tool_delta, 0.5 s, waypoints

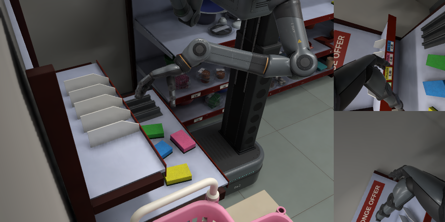R -183 344 1162, -33 -15 -93, -93 20 29, 96, tips 17 -13 122, 29 106 124, 6 107 125, -18 107 121. L -33 658 832, -23 81 -54, 96 9 -28, 96, tips 17 13 122, 29 -106 123, 6 -107 125, -18 -107 121. Camera 898, 0 65 76, 100 0 0

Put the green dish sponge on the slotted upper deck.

R500500500 L646468573463507445500t500500500i500500500m500500500r500500500
